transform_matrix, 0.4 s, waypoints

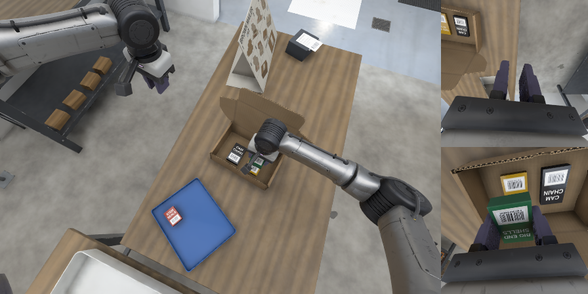R 468 -125 935, -1 0 -100, 44 90 0, 49. L 561 187 1194, 0 3 -100, 47 88 3, 20. Base. Head 3 68. Camera 217 3 1618, 38 2 -93, 6 -100 0
right matrix: -0.898 0.440 -0.006 0.468 0.440 0.898 -0.001 -0.125 0.005 -0.004 -1.000 0.935; gripper: 0.049
left matrix: -0.881 0.472 0.000 0.561 0.472 0.881 0.032 0.187 0.015 0.028 -0.999 1.194; gripper: 0.020
base: 0.000 0.000 0.000
head: 0.058 1.183

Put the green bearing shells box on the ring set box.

right matrix: -0.883 0.469 0.004 0.475 0.469 0.883 0.000 -0.128 -0.004 0.001 -1.000 0.855; gripper: 0.040
left matrix: -0.881 0.472 -0.001 0.560 0.472 0.881 0.033 0.187 0.016 0.028 -0.999 1.194
